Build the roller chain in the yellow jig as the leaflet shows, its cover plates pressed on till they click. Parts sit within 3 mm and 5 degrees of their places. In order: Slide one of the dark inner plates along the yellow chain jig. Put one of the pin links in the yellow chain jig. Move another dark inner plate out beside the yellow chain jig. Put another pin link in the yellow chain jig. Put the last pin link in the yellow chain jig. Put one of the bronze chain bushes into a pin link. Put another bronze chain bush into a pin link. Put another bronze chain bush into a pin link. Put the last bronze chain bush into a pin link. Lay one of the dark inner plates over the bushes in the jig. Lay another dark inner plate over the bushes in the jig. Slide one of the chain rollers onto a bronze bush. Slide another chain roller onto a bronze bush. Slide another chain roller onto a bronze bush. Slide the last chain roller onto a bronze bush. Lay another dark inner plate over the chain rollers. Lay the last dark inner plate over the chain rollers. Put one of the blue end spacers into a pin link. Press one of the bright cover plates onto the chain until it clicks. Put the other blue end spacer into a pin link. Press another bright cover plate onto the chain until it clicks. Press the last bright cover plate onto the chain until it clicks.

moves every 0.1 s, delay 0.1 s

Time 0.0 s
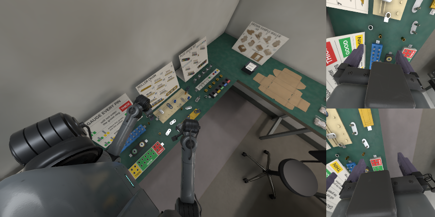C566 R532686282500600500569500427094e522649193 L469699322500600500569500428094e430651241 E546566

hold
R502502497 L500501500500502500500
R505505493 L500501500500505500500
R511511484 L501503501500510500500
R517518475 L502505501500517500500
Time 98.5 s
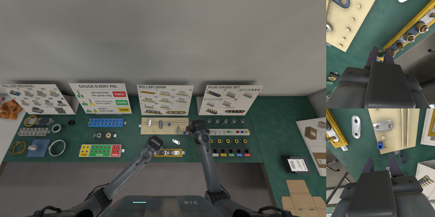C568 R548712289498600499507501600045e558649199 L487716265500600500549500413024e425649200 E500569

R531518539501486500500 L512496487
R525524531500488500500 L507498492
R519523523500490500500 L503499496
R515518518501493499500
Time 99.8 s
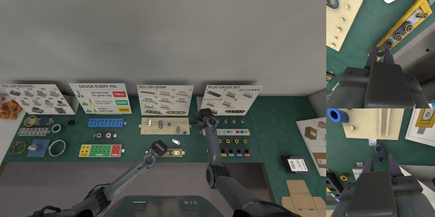C568 R567726312498600499478500598045e563649225 L493714259500600500549500413024e424649201 E500569

R500506500 L503501495
R501513500499499500500 L506503489
R501518499 L509506483
R500520499499499501500 L510509482
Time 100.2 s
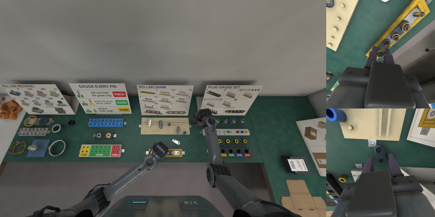C568 R567729312498600499478501598045e563649226 L494715256500600500549500413024e423649201 E500569

R500516499 L507511488
R500509500500500500480 L503511495
R499504501 L501512499499500500500
L500513499
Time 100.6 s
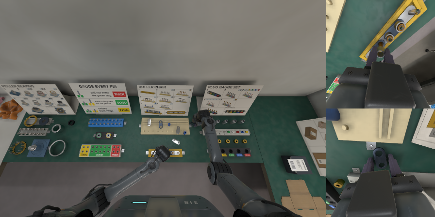C568 R567736312498600498477502597045e565648229 L497720251500600500549500413024e423649202 E500569

L500515500
L500517500
L500514500
L500509500
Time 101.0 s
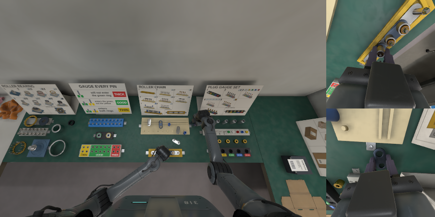C568 R567736312498600498477502597032e565648229 L497727251499600499549499413024e426649201 E500569

R500500500500500500492
hold
L500500500
hold
L500500500500500500510
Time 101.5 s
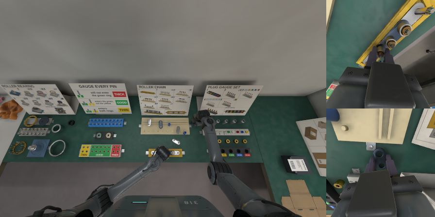C568 R567736312498600498477502597032e565648229 L497728251500600499549499413024e426649201 E500569

L500500500500500500508
hold
hold
hold
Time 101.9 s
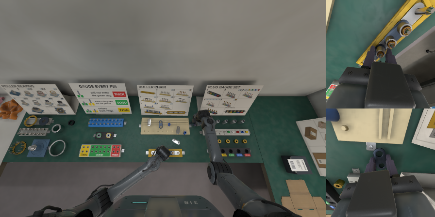C568 R567736312498600498477502597032e565648229 L497729251500600499549499413032e426649201 E500569

hold
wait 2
R500495499 L500494500
R499488498 L500487500
R493479495500501500500 L499477502500499500500
